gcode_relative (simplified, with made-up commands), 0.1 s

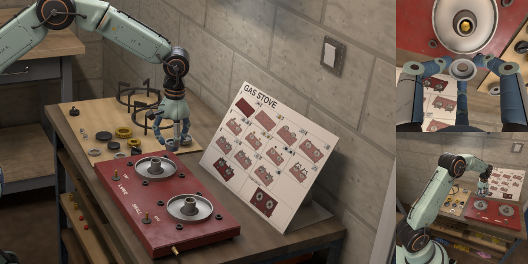R 529 -237 130, 0 0 -100, 20 98 0, 40, tips 0 -26 146, 24 14 146, -25 14 146. Base. Camera -149 -1677 988, 42 79 -46, 90 -44 7

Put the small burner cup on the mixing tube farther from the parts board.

G91 G1 X-4.7 Y-24.2 Z0.1 A0.0 B0.0 C0.0 S25.1
